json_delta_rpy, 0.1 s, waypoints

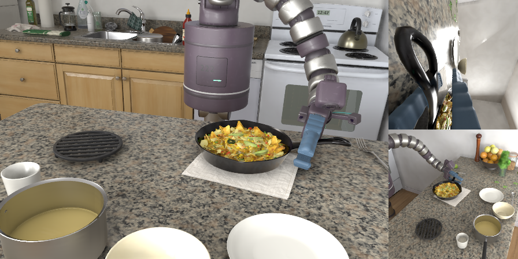R 725 346 980, 95 -19 -23, 25 9 96, 29. Camera 1511 262 1349, -89 -21 -39, -24 97 3

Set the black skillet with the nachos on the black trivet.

{"arm": {"position": {"x": 0.2, "y": 4.6, "z": -1.5}, "rotation": {"roll": -6.2, "pitch": 1.2, "yaw": 1.4}, "grip": 0.12}}
